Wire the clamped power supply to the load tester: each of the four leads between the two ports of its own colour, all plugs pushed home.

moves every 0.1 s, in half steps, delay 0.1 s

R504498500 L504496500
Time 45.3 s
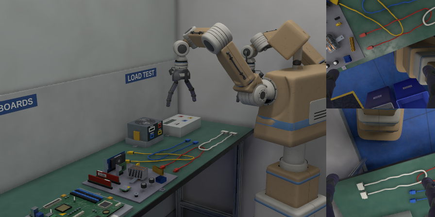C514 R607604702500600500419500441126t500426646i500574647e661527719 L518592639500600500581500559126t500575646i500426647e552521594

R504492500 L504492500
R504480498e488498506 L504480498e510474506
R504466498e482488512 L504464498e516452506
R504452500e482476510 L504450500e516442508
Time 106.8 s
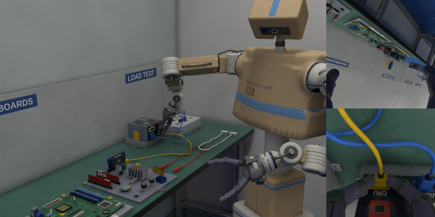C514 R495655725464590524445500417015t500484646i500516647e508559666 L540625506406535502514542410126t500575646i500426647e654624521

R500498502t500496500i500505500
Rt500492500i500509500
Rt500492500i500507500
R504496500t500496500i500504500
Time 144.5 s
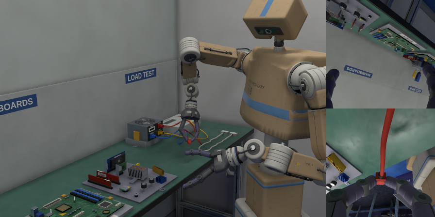C514 R529639652493590457594520526009t500487645i500513646e529535651 L518625529410535526490542410126t500575646i500426647e632624514

R537446608526444510500
R535452610522448512500
R531458614518452514500
R527462616516456516500
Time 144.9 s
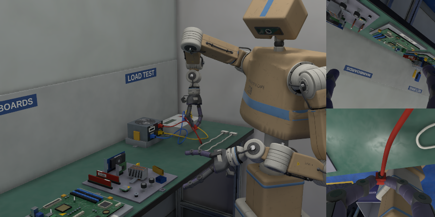C514 R537627677500597474571518568009t500487645i500513646e532523658 L518625529410535526490542410126t500575646i500426647e632624514

R525468618516460516500e505474576
R521472620514464518500e509476588
R519474624512468518500e513482600
R515478624512472518500e519490602
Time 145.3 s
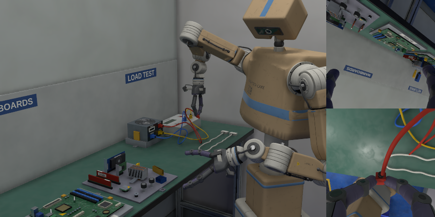C514 R541621699494598482550518585009t500487645i500513646e533519672 L518625529410535526490542410126t500575646i500426647e632624514

R511484624512476520500e525494606
R507488624510480522500
R505492624510486522500
R501496622510492522500
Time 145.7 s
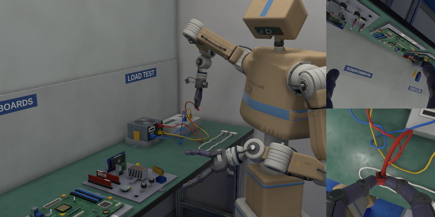C514 R543618726483598487531518593009t500487645i500513646e539517696 L518625529410535526490542410126t500575646i500426647e632624514

R495500624512496524500
R489506622514500526500
R485512618514506528500
R481516618516512530500e565534575
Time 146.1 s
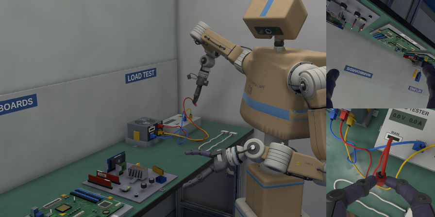C514 R542619752468594493524515596009t500487645i500513646e550522716 L518625529410535526490542410126t500575646i500426647e632624514

R475520614518518530500e561538563
R471528612522524532500e552544554
R465536606526530534500
R461546602528534536500
